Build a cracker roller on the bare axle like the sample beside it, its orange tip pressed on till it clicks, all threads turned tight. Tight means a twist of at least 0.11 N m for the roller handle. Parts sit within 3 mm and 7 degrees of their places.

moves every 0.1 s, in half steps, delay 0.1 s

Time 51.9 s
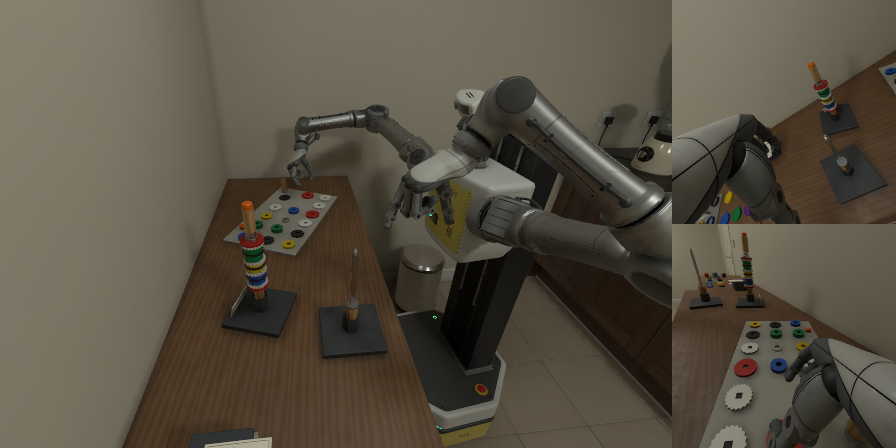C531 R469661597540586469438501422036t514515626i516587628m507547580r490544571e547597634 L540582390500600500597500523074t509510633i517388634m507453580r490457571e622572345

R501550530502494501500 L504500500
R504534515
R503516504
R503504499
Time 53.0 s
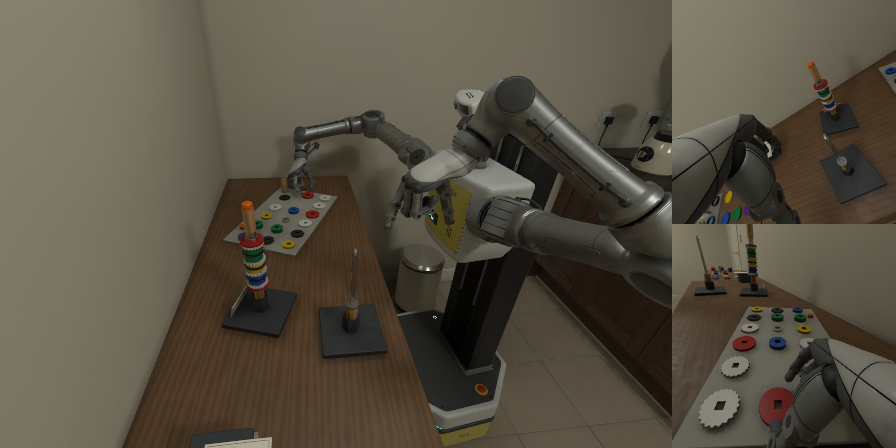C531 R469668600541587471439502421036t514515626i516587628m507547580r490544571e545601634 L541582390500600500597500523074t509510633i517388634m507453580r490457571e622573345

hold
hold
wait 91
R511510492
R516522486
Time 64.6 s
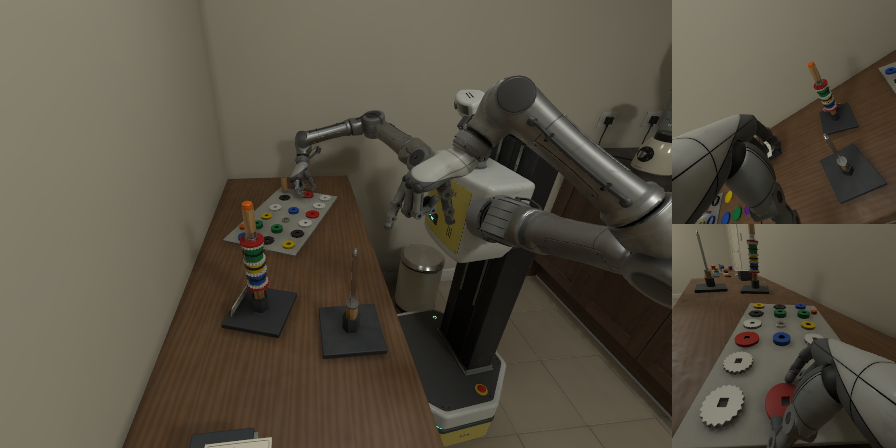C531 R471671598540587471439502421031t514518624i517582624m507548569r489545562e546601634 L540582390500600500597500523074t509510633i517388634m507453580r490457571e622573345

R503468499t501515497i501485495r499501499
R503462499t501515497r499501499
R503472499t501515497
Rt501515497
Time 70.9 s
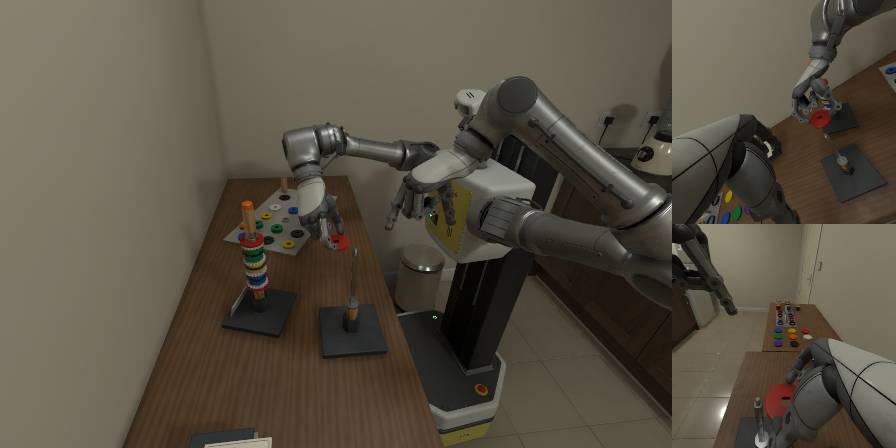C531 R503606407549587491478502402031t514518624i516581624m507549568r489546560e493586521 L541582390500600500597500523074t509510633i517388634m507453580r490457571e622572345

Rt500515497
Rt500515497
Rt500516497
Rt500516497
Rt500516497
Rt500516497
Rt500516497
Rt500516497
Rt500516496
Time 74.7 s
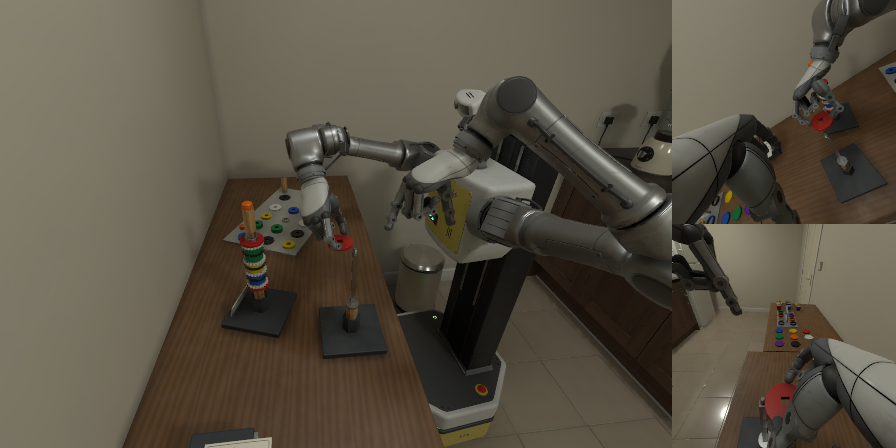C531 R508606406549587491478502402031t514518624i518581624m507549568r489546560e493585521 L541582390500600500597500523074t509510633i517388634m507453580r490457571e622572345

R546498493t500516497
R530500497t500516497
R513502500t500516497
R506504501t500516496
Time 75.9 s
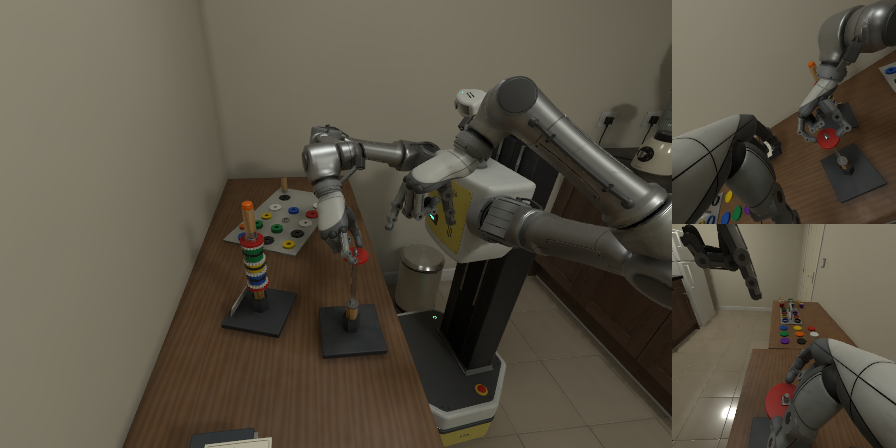C531 R514616405549587491478502403031t514518624i517581624m507549568r489546560e492589522 L541582390500600500597500523074t509510633i517388634m507453580r490457571e622572345

R501574503t501515497
R501580503t501515497
R503580504t501516497e494540504
R503580504t501516497
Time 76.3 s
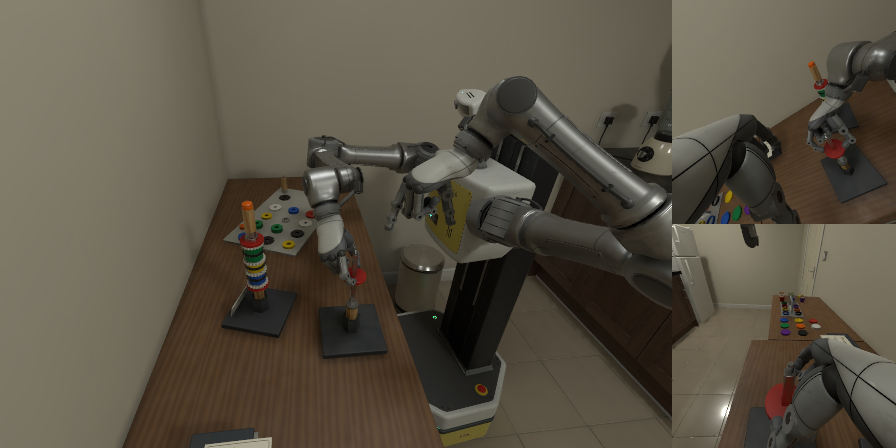C531 R513633405549587491478502403031t514518624i517581624m507549568r489546560e491598523 L541582390500600500597500523074t509510633i517388634m507453580r490457571e622572345

R503576504t501515497
R501568503t501515496
R501552503t501515496
R501532503t501515497
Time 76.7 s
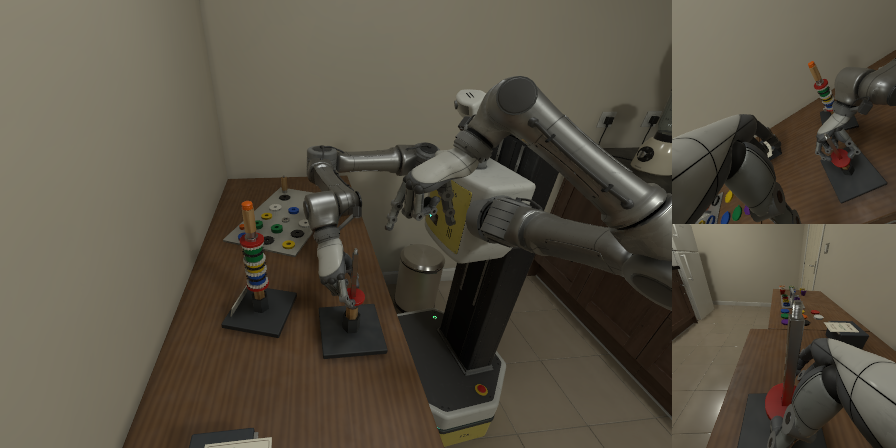C531 R514648405549587491478502403031t514518624i517581624m507549568r489546560e490606523 L541582390500600500597500523074t509510633i517388634m507453580r490457571e622572345

R504516502t500509499i501491498
Rt500502500i500498500
R501500503t500500501i500501500
Rt500499501
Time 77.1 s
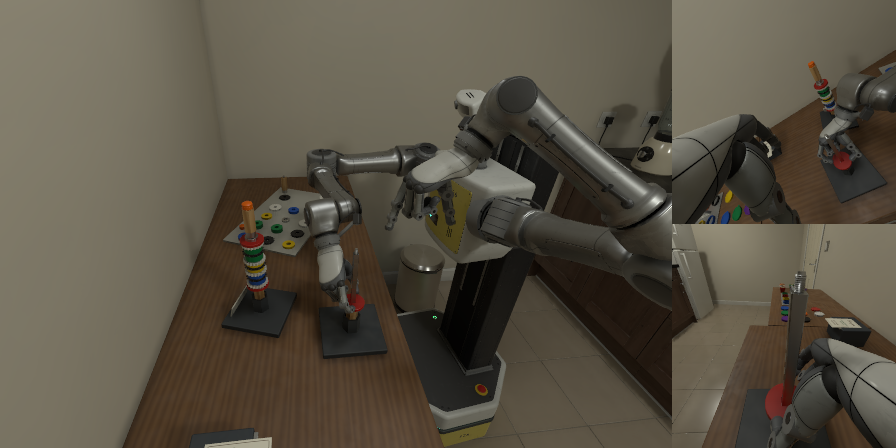C531 R514649405549587491478502403031t514518624i517581624m507549568r489546560e490608523 L541582390500600500597500523074t509510633i517388634m507453580r490457571e622572345

Rt500498502i500502500
Ri500502501
Rt500498502i500503502
hold
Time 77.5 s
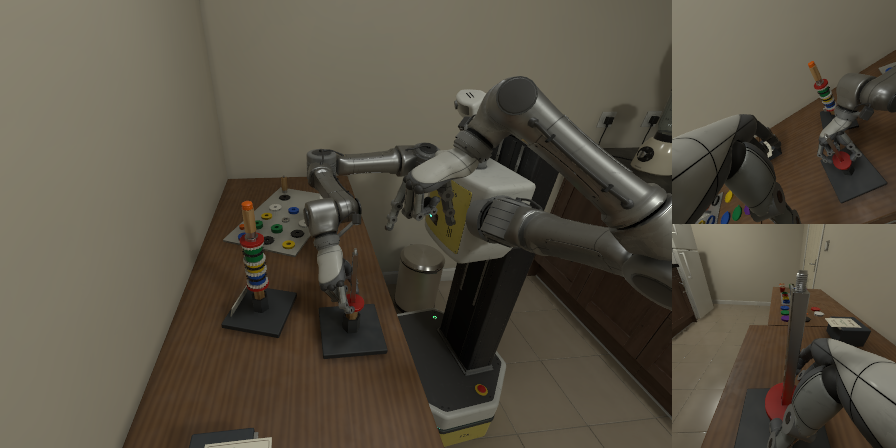C531 R513650405549587491478502403035t514516626i517584625m507549568r489546560e490608523 L541582390500600500597500523074t509510633i517388634m507453580r490457571e622572345

Rt500499501
Rt500498500
Rt500498501 L499502511t501495501i500508502
Rt500499501i500500501m500500501r500500501 L494512530502500501500t501492501i499511502
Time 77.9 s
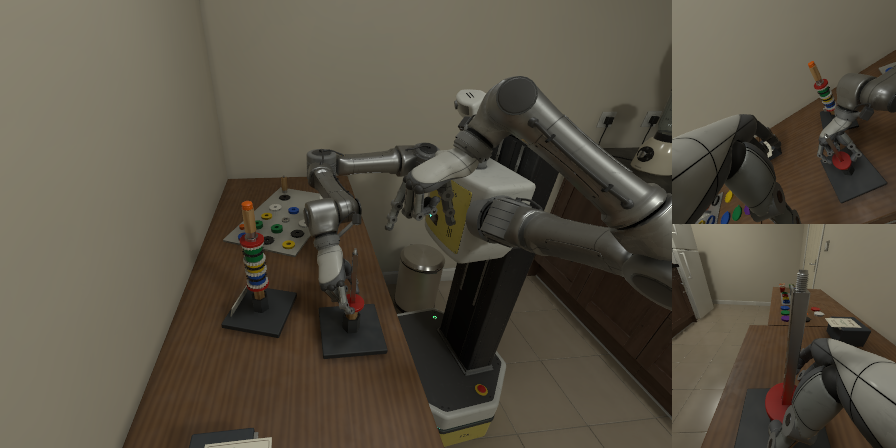C531 R514650405549587491478502403037t513513628i517585626m507549568r489546560e490608524 L540583391500600500597500523068t509507634i516392635m507453580r490457571e622572345

Rt500501500i499501502m500499506r500498505 L487524554504500502500t502490501i500513501
Rt500502498m500498508r500499506 L480536577508500502500t502490500i500511500
R496496504m500499508r500499506 L476544590510500503500t501491500i500509497e448480506
R483490507m500500505r501499505 L473546596510500503500t502491496i500509493e439474510
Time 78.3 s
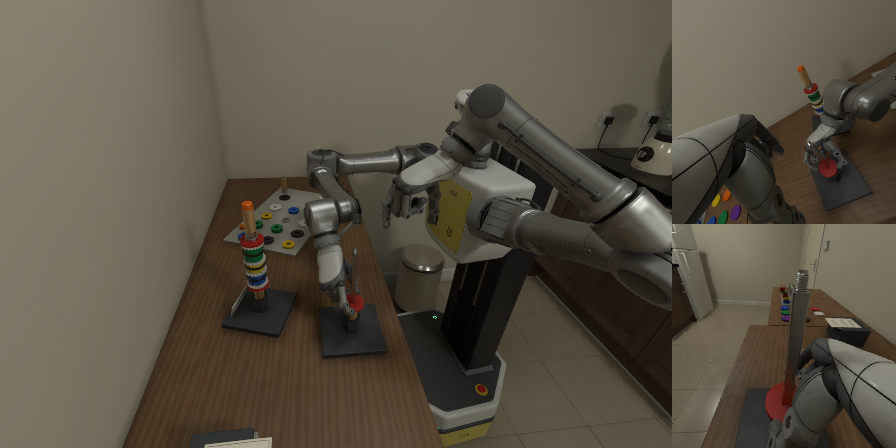C531 R513650405549587491478502403035t513515626i516586628m507547576r489545566e490608524 L536590405499600505597500523050t511496634i516406635m507453580r490457571e613569345

R468482515m500500503r501499504 L473546596510500503500t502491493i500505495
R451474527m500500502 L471546595510498503500t502492493i500504495
R435470542500504500500t500502498i500498497m500500502r500500502 L469546594510498503500t501495495i500503496
R427472558500510500500t500502500i501497500e491488554 L467546593510500503500t500497499i500502499
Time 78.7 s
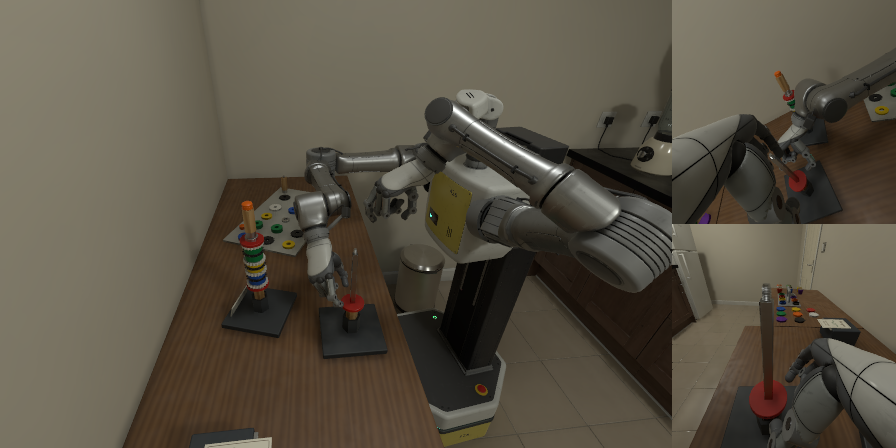C531 R503645410549587490477502403035t514516626i516586627m507547579r489544571e489607529 L530600425498599511597500524035t513485627i516414628m507453580r490457571e596563349

R426478573500514500500t500499500i500500499e491486572 L467548593510500503500t500494500i500506500m500500498r500499498
R430486579499516502500t500501500i500499500 L467548593510500503500t500500499i500501499m499500500r499500500
R429494581500516500500t500506500i501494498m500500499r500500499 L466546592509500504500t500498501i501503499m499500500e400486549
R430500584500514500500t500500499i500500499m500500501r500499500 L465546590509500504500t500493500i501507498m500500497r500500498e402488554
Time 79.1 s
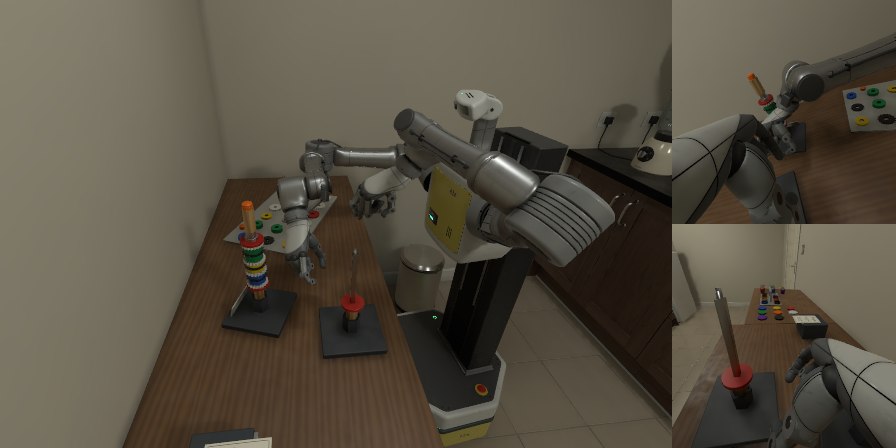C531 R487642426547587484466501406031t514518625i516583626m507547580r489544571e487605545 L522611444496598518597499524032t514483626i517417627m506453580r489457571e575559359

R432504585500514500500t500501500i500500499m500500501 L463546589510500503500t500501499i500498500m500499500r500500501e403494561
R434508584500516500500t500505499i500496499m500500498r500500498 L460548590510500503500m500500501
R434508584500516500500t500500498i500501499m500500499r500501500 L460548590509500504500t499505498i499494500r500500502
R434510584500516500500i500502500r500500501 L461548588511498505500
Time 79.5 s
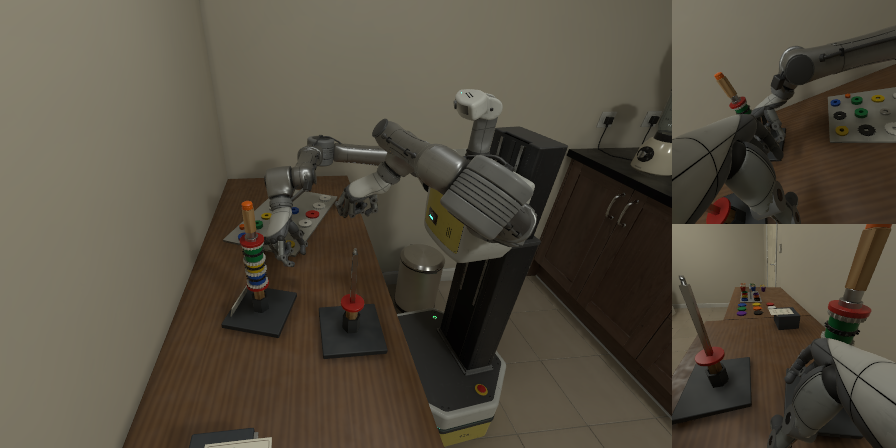C531 R472644443545587478455501411026t515521624i517580624m507547579r489544570e488607561 L513621463495597524597499524033t514483625i517415626m506453580r489457572e554559373

R436512584500516500500m500500501 L459546587511498505500
R436514584502514501500e513506555 L458548586510500503500e424524576
R436514584502514501500e515504552 L456548585510500503500
R437514583500516500500e513510546 L457548583509498504500
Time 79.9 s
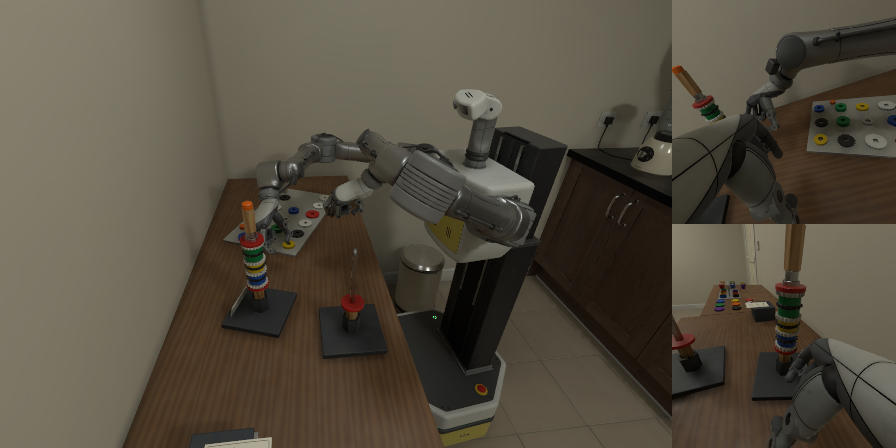C531 R458647461542587474445501416031t514518623i517583625m507547580r489543572e491608574 L504632482493595531597499525034t514484625i516415626m506453580r489457572e538563389

R438518581500516500500 L455548583509498504500
R437518583499514502500 L453548582511500505500
R437520583501516503500 L453550582511500505500
R438520581502516501500e513508529 L451550581511498505500
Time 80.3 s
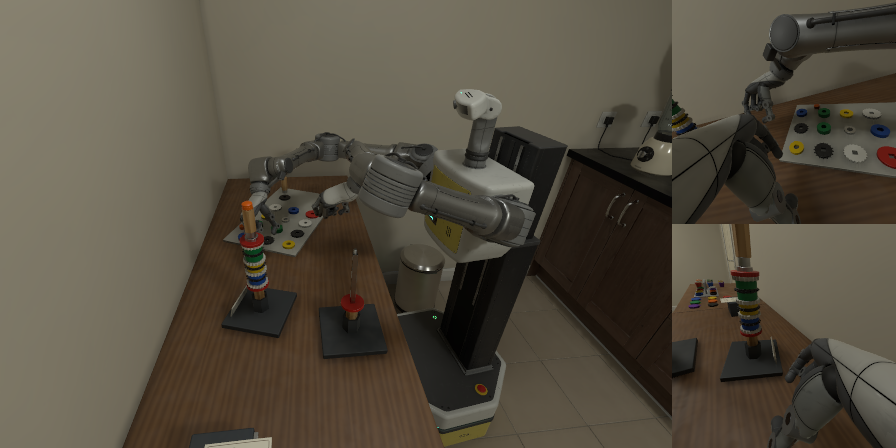C531 R443651479539587468436500423031t514518623i517583625m507547580r489543572e495611584 L495643501491593537597499525034t514484625i516415626m506453580r489457572e526572405

R438522581500516500500e512508526 L452548579509498504500
R438522581500516500500 L451550576509498504500
R441524580502516501500 L449552577511498505500
R441528580502514501500 L449552575511498505500
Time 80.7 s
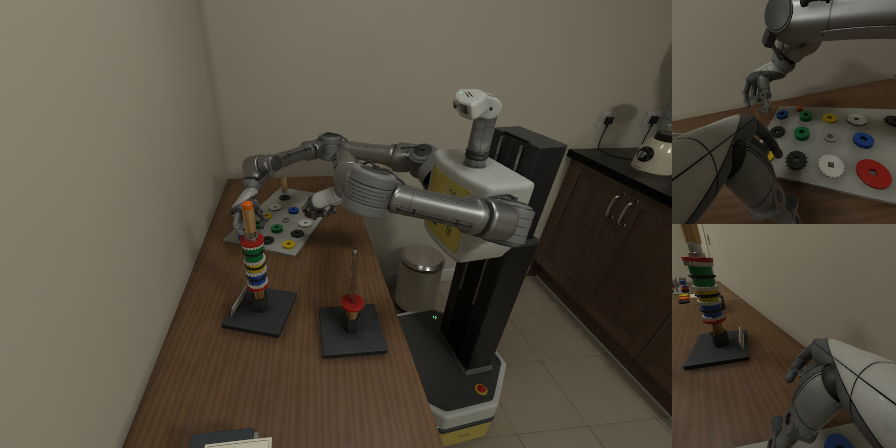C531 R430657496535586464427501431031t514518623i517583625m507547580r489543572e497613589 L484654518489590543597499526034t514484625i516415626m506453580r489457572e518583421

R442530576499514502500 L452550570509500504500
R449530567499514502500 L457548561509500504500
R463530553502512501500e499514497 L465542549507498504500
R479526530e497510492 L476532531
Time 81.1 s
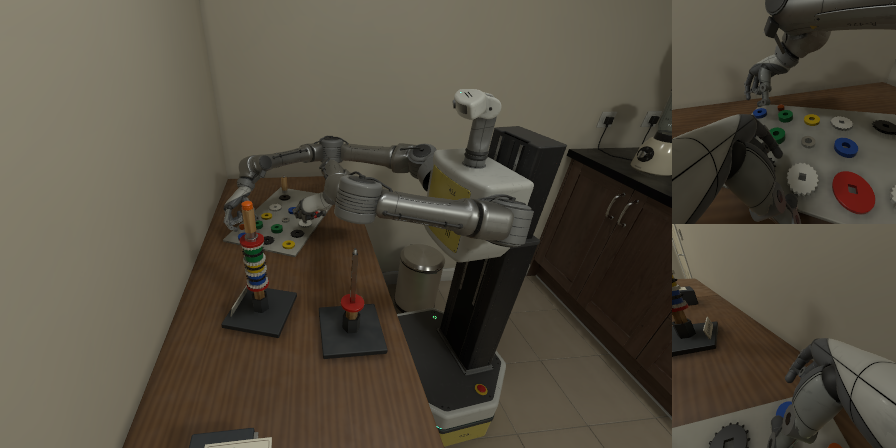C531 R418664511531586460421500438031t514518623i517583625m507547580r489543572e498617591 L475665533488587548597499526034t514484625i516415626m506453580r489457572e515594433

R491520513 L486520515
R498510504 L496508504501500503500
hold
hold
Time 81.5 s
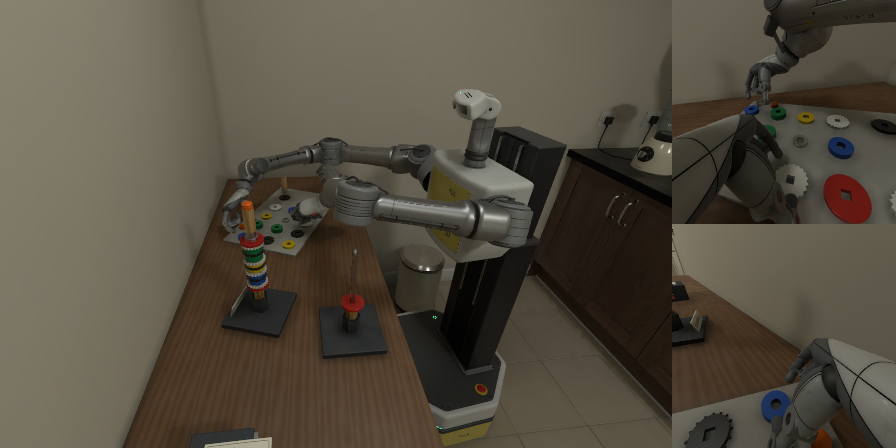C531 R417667513531587460421500439031t514518623i517583625m507547580r489543572e498618590 L473668535487587548596500526034t514484625i516415626m506453580r489457572e515597436

hold
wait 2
R504496496 L499496497
R505496494
hold
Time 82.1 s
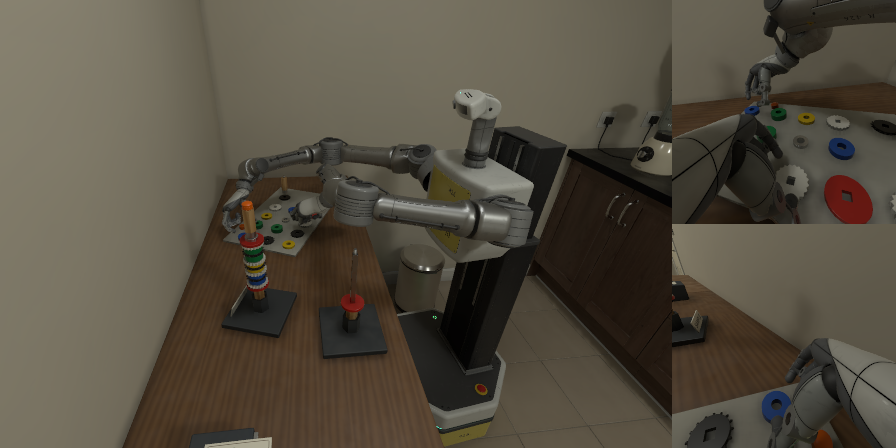C531 R417667512531587461421500439031t514518623i517583625m507547580r489543572e498618590 L473667535487587548596500526034t514484625i516415626m506453580r489457572e515597436

hold
hold
R510512489 L500514509
R516526481 L497528516
R512530486 L497528514
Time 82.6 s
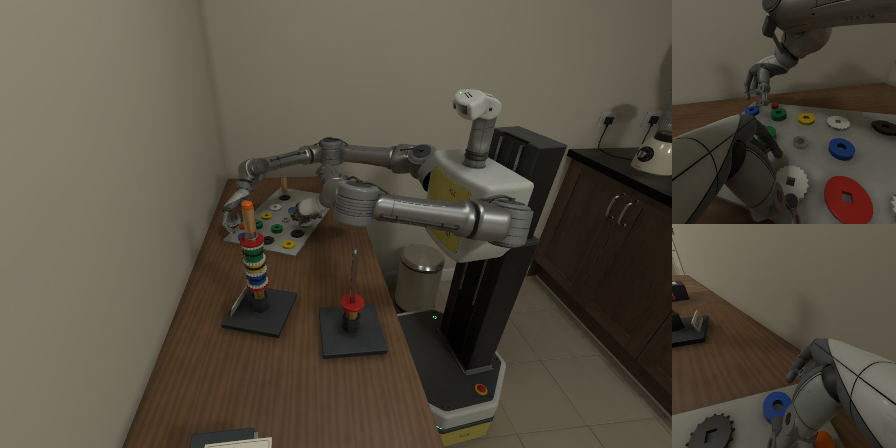C531 R418668511531587461421500439031t514518623i517583625m507547580r489543572e498620591 L473670536487587548596500526034t514484625i516415626m506453580r489457572e515599438

R505522494 L500516504t500498498i500502498
R504516497 Lt501495497i500505497
R504510497 L504500497
Li501504499
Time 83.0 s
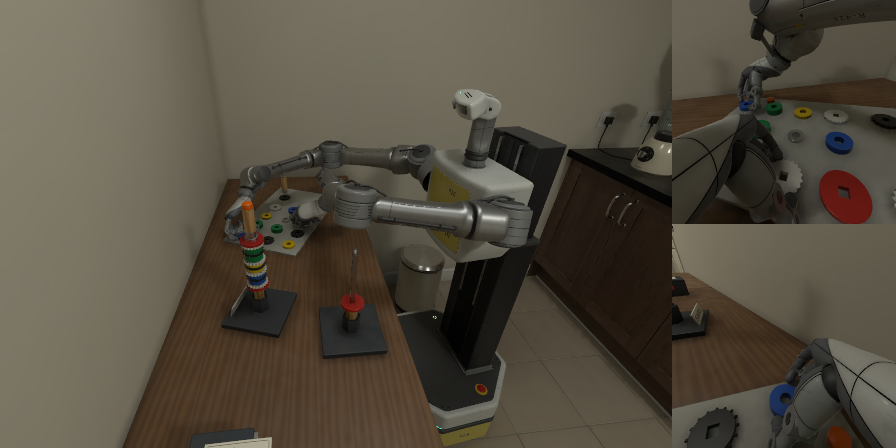C531 R419674510531587461421500439031t514518623i517583625m507547580r489543572e498622590 L472673538487587548596500526029t515480622i516418624m506453580r489457572e514601439

Lt499501502
Rt501502500i500499499 Lt500495502i501508498m500500498r500500497
Rt501506499i500496499 Lt500488500i501512496m501500496
R503500499i500496499 Lt501486499i502514496r500500497
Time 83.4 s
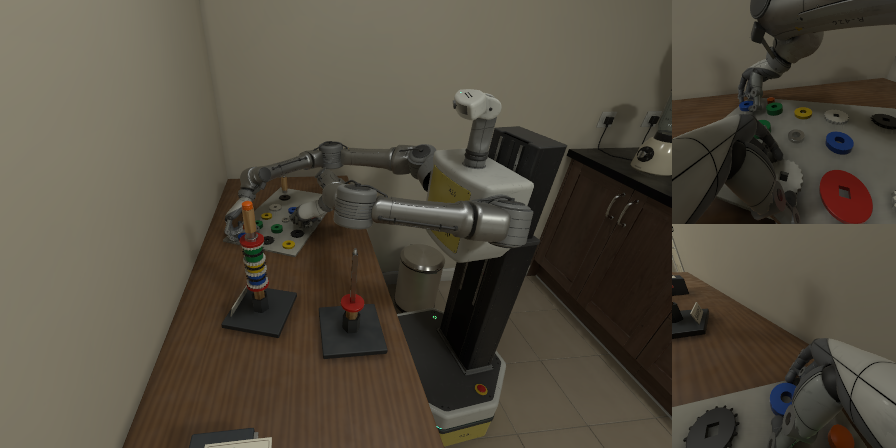C531 R419674510531587461421501439030t514519623i517583624m507547580r489543572e498622590 L472673537487587548596500526029t514481624i517420623m506453579r489457570e514601439

Ri500496500 Lt501485497m500500497r500500497
Rt499497501i500499500 Lt501485497m500500497r500500497
Rt500502500i501494498m500500499r500500498 Lt501486497m500500497r500500497
Rt500509499i502489497m500500496r500500497 Lt501486497m500500497r500499497
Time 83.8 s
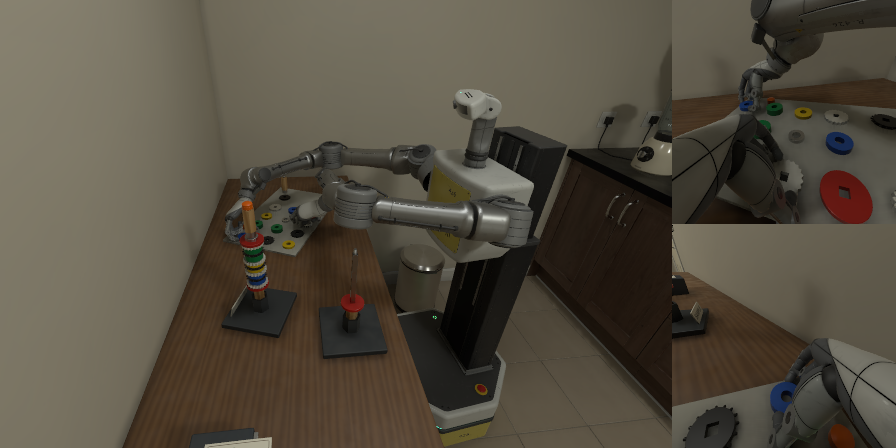C531 R419674510531587461421500439026t515521622i517580624m507547580r489543572e498622590 L472673537487587548596500526028t514481624i517420624m507453574r489457566e514601439

Rt500513498i502487496r500500497 Lt501486497m500500497r500499497
Rt501513498m500500497r500500497 Lt501486497m500500497r500499497
Rt501515496i502486496m500500497r500500497 Lt501486497m500500497r500499497
Rt501515496m500500497r500500497 Lt501486497m500499497
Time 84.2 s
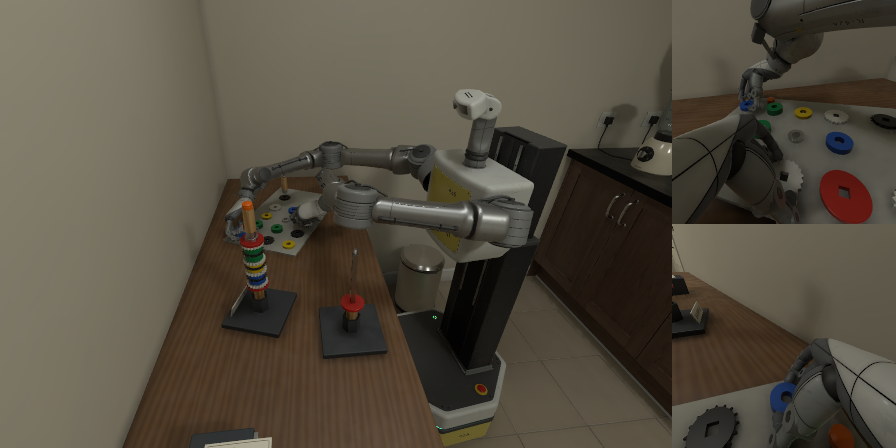C531 R419674510531587461421501439024t515522622i517577623m507547576r489543568e498622590 L472673537487587548596500526028t514481624i517419624m507453571r489455562e514601439

Rt501514496m500500497r500500497 Lt501486497r500499499
R503496499t501514497m500500497r500501497 Lt501486497m500499499r500499499
Rt501514497m500500497r500501497 L503496499t501486497m500499499r500499499
Rt501514497m500500497r500501497 L503492499t501486497
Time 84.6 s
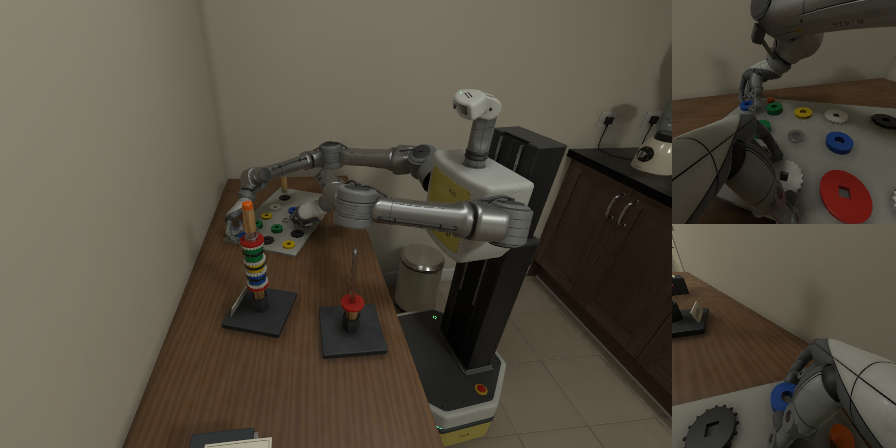C531 R419674510531587461421500439023t515523622i517577623m507547572r489544564e498622590 L472673537487587548596500526029t514481624i517419624m507452568r489454560e514601439

R503494499t501514497m500501497r500501498 L503486499t501486497
R503490499t501514497 L503478499
R504484497t501514497r500502499 L503468499
R504476497t501514497m500501499 L503462499
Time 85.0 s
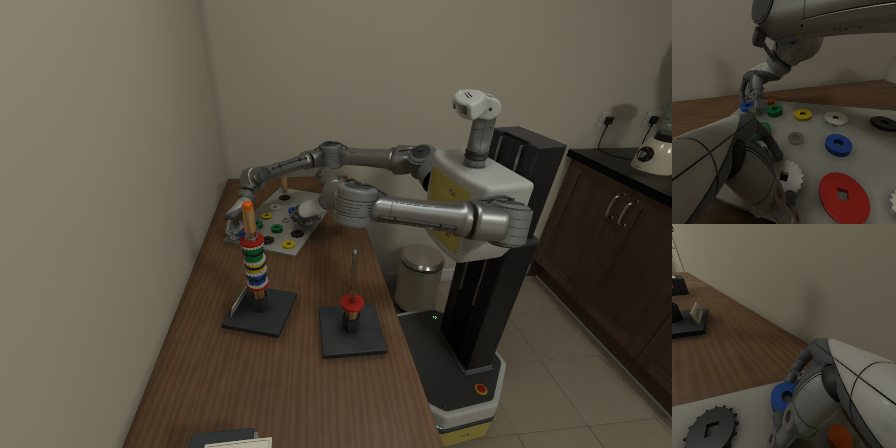C531 R419673510531587461421500439024t515523622i517577623m507548568r489546561e498621590 L472669538487587548596500526029t514481624i517419624m507451567r489454560e515598438

R503466499t501514497 L501472498
R503462499t501514497
R503474499t501514497
Rt501514497 L503498499
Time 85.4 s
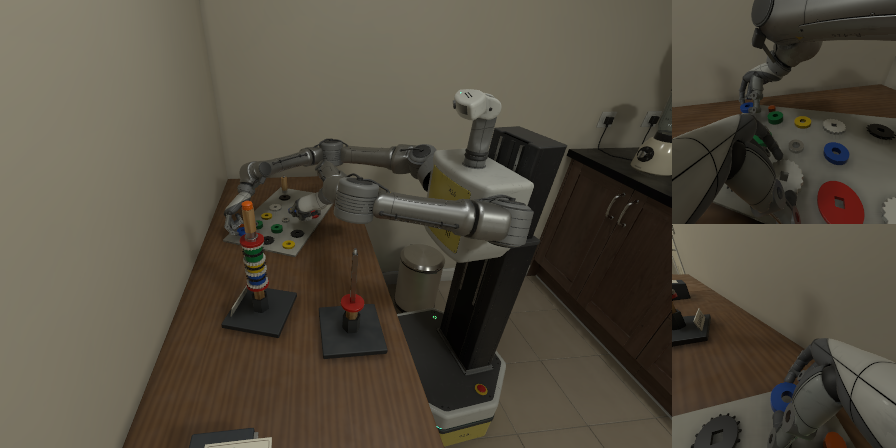C531 R419667510531587461421500439024t515523622i517577623m507549567r489547560e498619591 L472666538487587548596500526029t514481624i517419624m507451567r489454560e515596438

Rt501514497
Rt501514497
Rt501514497
Rt501514497
Rt501514497
Rt501514497 L504498497
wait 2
L503498499
